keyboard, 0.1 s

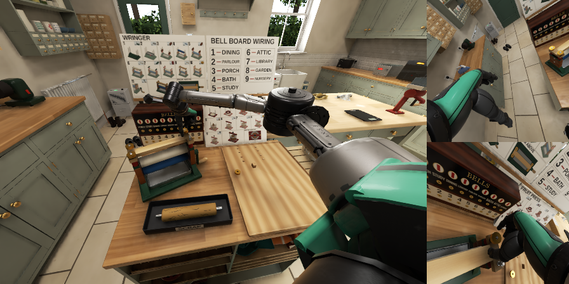R -127 343 559, -1 100 0, 13 0 99, 32, tips 15 14 124, 15 79 125, 6 44 74, -10 40 65, -21 39 60. L -494 70 101, 0 100 0, 49 0 -87, 96, tips 15 12 123, 21 -106 124, 4 -106 125, -13 -107 122, -28 -104 102. Base. Head -29 35. Camera 575, 1 59 81, 100 -1 0

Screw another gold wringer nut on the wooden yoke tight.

R> s8
